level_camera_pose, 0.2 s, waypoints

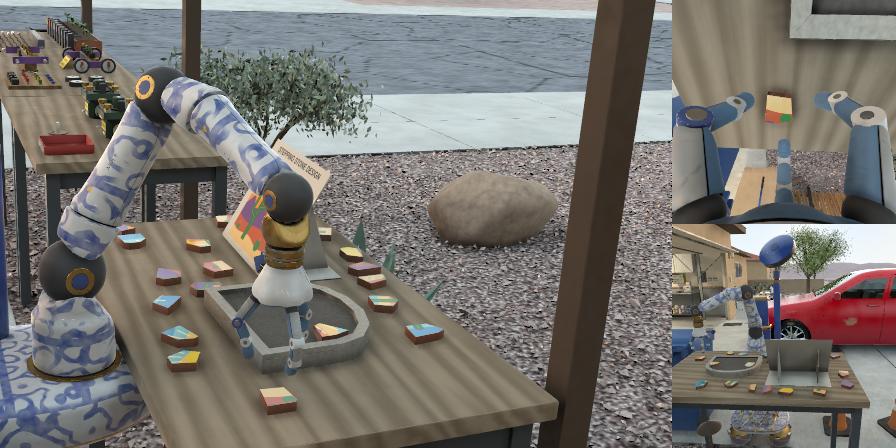R -52 632 1338, -1 100 1, 100 1 -7, 76, tips 0 -46 146, 40 23 147, -40 23 147. Base. Camera 709, 2 30 95, 100 -6 0
R487658585499600501600501493076t500500500i500500500m500500500 B500500500

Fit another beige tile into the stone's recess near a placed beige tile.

R487660579499600500599501488076i501500500
